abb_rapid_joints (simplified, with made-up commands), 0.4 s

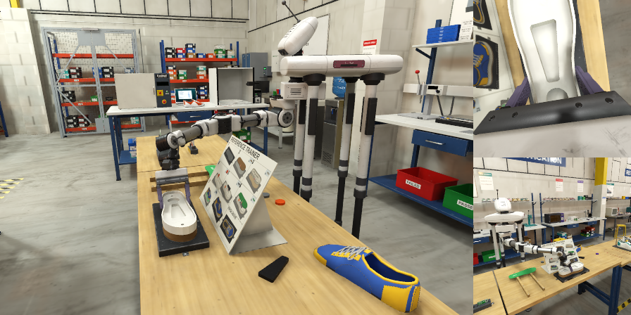R joints -30 89 -92 39 -69 70 -48, 661 621 66, -18 41 -90, 92 39 0, 83. Torso joints 653. Base. Camera 382 1564 513, 6 -96 -28, -100 -6 -1
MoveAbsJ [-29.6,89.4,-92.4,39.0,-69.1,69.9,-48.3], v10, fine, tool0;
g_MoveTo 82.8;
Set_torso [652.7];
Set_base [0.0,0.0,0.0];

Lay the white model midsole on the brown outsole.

MoveAbsJ [-29.6,88.8,-92.6,38.8,-69.4,69.2,-48.1], v20, fine, tool0;
g_MoveTo 73.9;
Set_base [-0.3,0.1,0.0];
